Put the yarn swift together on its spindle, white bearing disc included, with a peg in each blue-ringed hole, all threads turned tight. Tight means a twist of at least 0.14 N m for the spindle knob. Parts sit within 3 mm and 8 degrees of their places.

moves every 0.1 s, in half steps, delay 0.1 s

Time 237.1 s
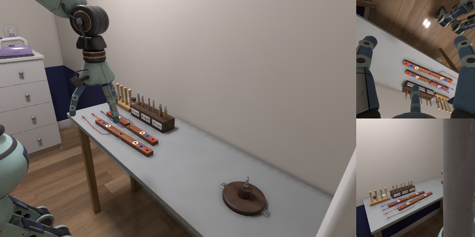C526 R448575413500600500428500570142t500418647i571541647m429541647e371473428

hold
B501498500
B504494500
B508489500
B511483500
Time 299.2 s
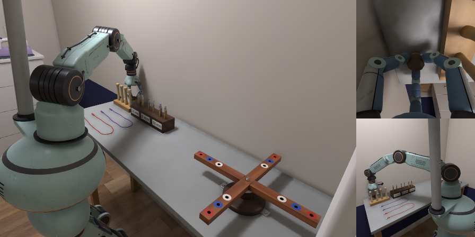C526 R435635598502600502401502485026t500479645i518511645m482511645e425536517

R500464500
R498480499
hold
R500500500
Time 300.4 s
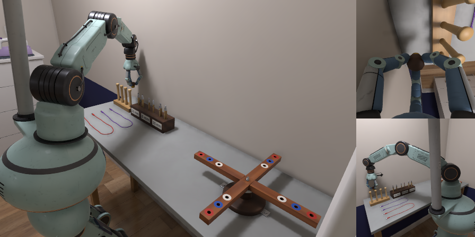C526 R436607594502600502400503491026t500479645i518511645m482511645e425518510

R533422438497510501500
R539442423500508500500t500526485i468482477m531479476
R544460412500510500500t500528483i466480473m535478472
R546476406497510501500t500530481i464479470m536477469
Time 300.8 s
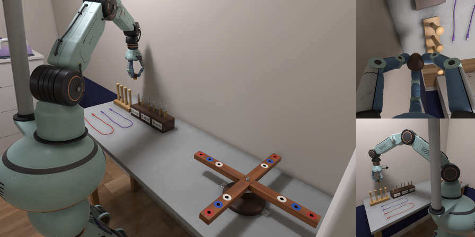C526 R445594578502600502400502498026t500479645i518511645m482511645e429500497

R548490407497508501500i465479471
R548500407498508499500
R551502404498510499500
R551502404498510499500
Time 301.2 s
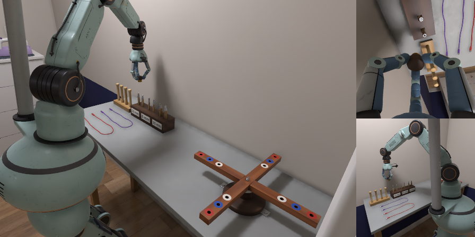C526 R454593560502600502400502504026t500480645i517511645m482511645e432491486

R551502404497510501500
R552504407497510501500
R552504407498508499500
R552502407500508500500
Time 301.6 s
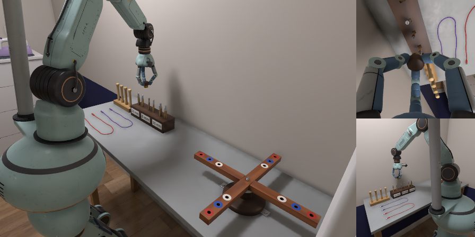C526 R465593539501600501401501512026t500480645i517511645m482511645e435483473

R554502407500510500500
R556502408498510499500
R556502408498510499500
R556504408498510499500
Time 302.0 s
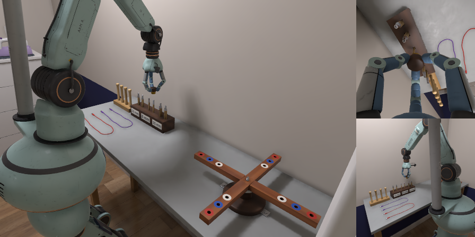C526 R477594519501600501402501519026t500480645i517511645m482511645e437478462

R556504408498510499500
R557502411498508499500
R557502411498508499500
R557502411498510499500
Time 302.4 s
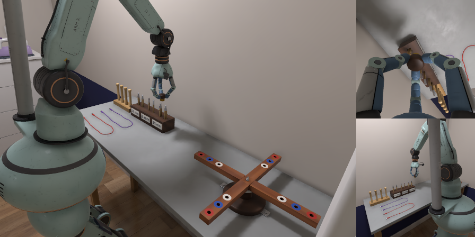C526 R490594498501600501403501526026t500480645i517511645m482511645e438476455

R560502410498510499500
R561504412498510499500
R561504412498510499500
R561502412498508499500
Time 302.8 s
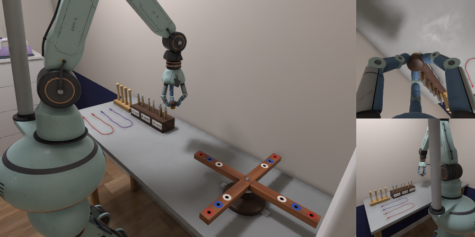C526 R504595476501600501406501534026t500480645i517511645m482511645e443476448

R562502413498508499500
R562504413498510499500
R565504412500510500500
R564504414500510500500i466478471m536478469
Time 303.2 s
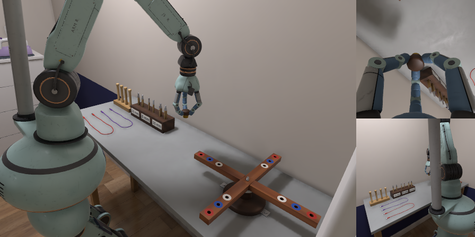C526 R518596456501600501408500540026t500480645i517511645m482511645e451478443

R564502415498510499500
R564502414498508499500
R566502414498508499500
R566504414498510499500t500527483i467479474m534479473
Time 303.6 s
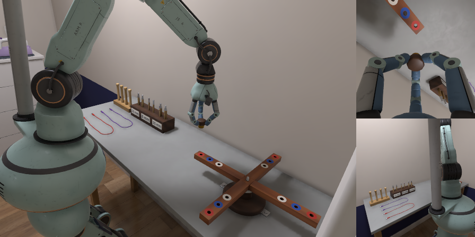C526 R530596440500600501411500546026t500480645i518511645m482511645e458481439

R566504414498510499500t500528483i467479473m534478472
R565504416498510499500t500525485i470481477m531480476
R567502417498510499500t500528483i466479473m534478472
R567502417500508500500t500530481i465478471m536477469
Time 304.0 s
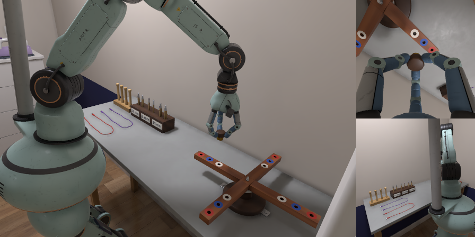C526 R545597421500600500415500552026t500479645i518510645m482511645e470488432

R567506417501508498500
R564512420499510497500
R556526430498508499500m536478470
R546538445498506499500
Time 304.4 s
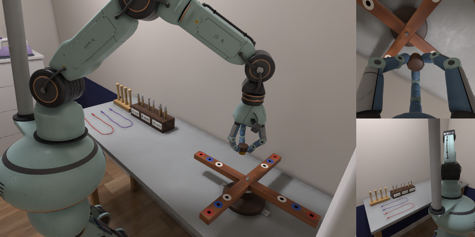C526 R560600401500600500419500558026t500479645i518510645m482511645e483502420

R527542470
R508538490
R500522500t500528484i467479475m533478473
R499506502t500522488i473483481m528481480
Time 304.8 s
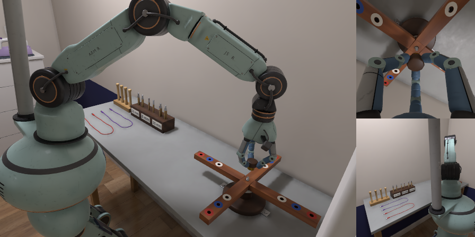C526 R564608397500600500420500560026t500479645i518510645m482511645e487508417

Rt500521489i475484483m526482482
hold
R500502500
R498510499
R498518499
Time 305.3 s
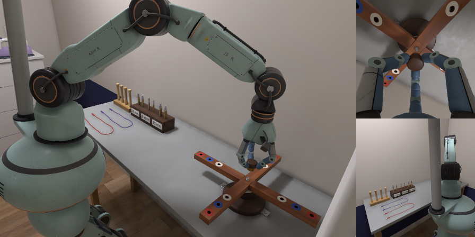C526 R564608397500600500420501560026t500479645i518510645m482510645e488508417

R498520499
R498520499
R498522499
R498522499
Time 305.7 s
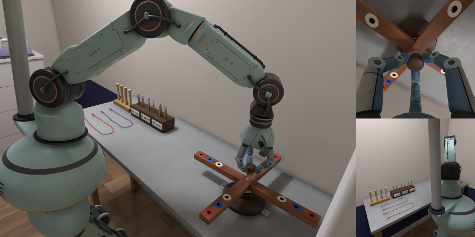C526 R563613397500600500420500560026t500479645i518510645m482510645e489510417

R498520499
R500518500
R500512500
hold
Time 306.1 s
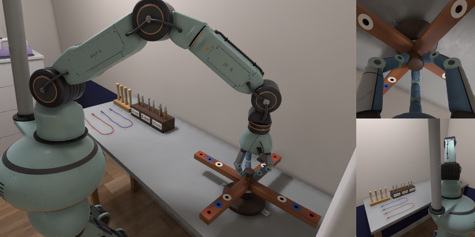C526 R563617397500600500420500560026t500479645i518511645m482511645e490511417

Rt500524487i471481480m530481478
Rt500527484i468480476m533479474
R500504500502508501500t500530481i465478471m536477469
R502504501502546501500
R502504501499586502500m535477470
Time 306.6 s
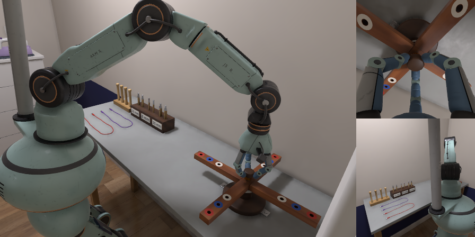C526 R563617397501600500421500561026t500479645i518510645m482511645e489511417

R502504501499604502500
R503504499500608500500
R501502498500610500500
R503502499500610500500
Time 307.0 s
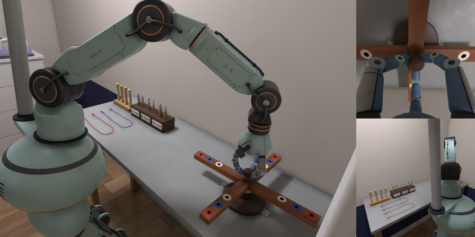C526 R563617397500600500480500598026t500480645i518510645m482511645e490511417

R503502499500608500500
R503502499500608500500
R503502499502608501500
R501502496502608501500
